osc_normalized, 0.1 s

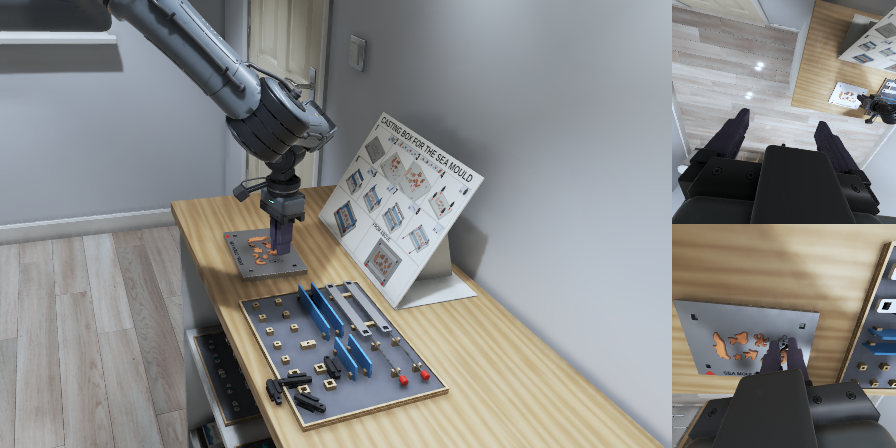R 387 -90 49, 0 -1 -100, 22 -98 0, 13. L 440 374 555, 0 0 -100, 0 -100 0, 94. Base. Camera -6 -1152 665, 39 81 -44, 91 -40 8

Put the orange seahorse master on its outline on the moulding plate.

[0.000, 0.004, -0.008, 0.000, 0.000, 0.000, 0.79, 0.000, 0.000, 0.000, 0.000, 0.000, 0.000, -1.00, 0.000, 0.000, 0.000]
